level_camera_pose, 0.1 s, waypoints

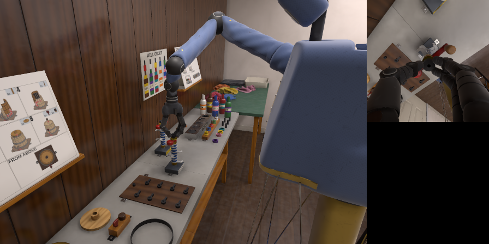R -62 513 1151, 0 100 0, 91 0 42, 19, tips 0 -21 176, 15 20 177, -15 20 177. Base. Camera 736, 0 36 93, 100 1 0
R485628538500600500591500542019t500500500i500500500m500500500 B500500500

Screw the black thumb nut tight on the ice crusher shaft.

R485628538500600500593500464004t500511496i500492497m500492497
